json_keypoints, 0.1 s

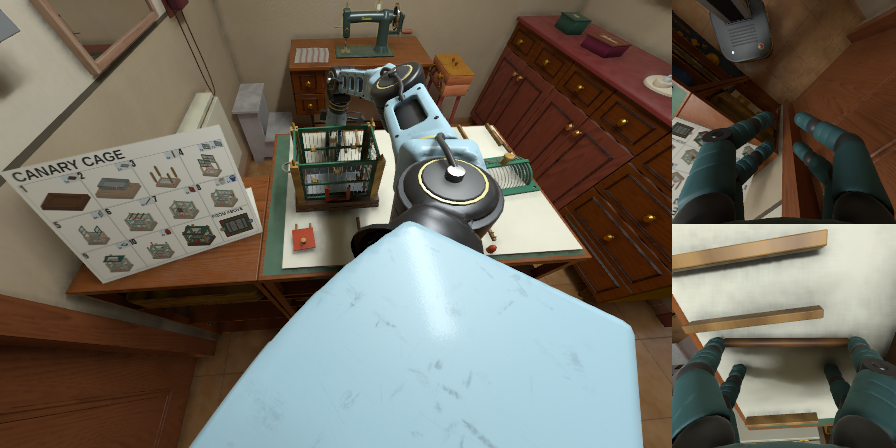R 469 -635 26, 12 6 -99, -49 87 -1, 112, tips 18 -68 130, 19 72 128, -19 55 134, -19 -53 135. L 404 260 351, 0 1 -100, 20 98 0, 21, tips 19 18 131, 19 -18 131, -19 -19 131, -19 18 131. Base. Head -58 57. Camera 90 -60 559, 29 -46 -84, -85 -53 0
{"right": {"points": [454.4, -642.8, 144.4, 501.5, -692.4, 25.9, 436.7, -577.8, 25.2], "thumb": [18.3, -68.2, 129.8], "index": [18.6, 72.5, 127.5], "middle": [-18.6, 55.0, 133.8], "ring": [-18.6, -53.1, 134.7]}, "left": {"points": [404.0, 259.1, 470.9, 407.6, 279.6, 351.0, 399.5, 239.8, 350.8], "thumb": [18.8, 18.3, 130.8], "index": [18.6, -18.5, 131.3], "middle": [-18.6, -18.5, 130.8], "ring": [-18.6, 18.4, 131.4]}, "base": [0.0, 0.0, 0.000], "head": [-1.007, 1.000]}

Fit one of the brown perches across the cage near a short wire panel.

{"right": {"points": [454.0, -642.7, 145.8, 500.5, -691.2, 27.1, 436.7, -578.4, 26.8], "thumb": [18.3, -56.2, 133.7], "index": [18.6, 55.4, 133.6], "middle": [-18.6, 53.2, 134.2], "ring": [-18.6, -51.8, 134.7]}, "left": {"points": [404.1, 258.6, 470.9, 407.8, 279.2, 351.0, 399.7, 239.3, 350.8], "thumb": [18.7, 18.5, 130.4], "index": [18.6, -18.4, 131.3], "middle": [-18.6, -18.4, 131.5], "ring": [-18.6, 18.3, 131.5]}, "base": [-0.1, 0.0, 0.000]}
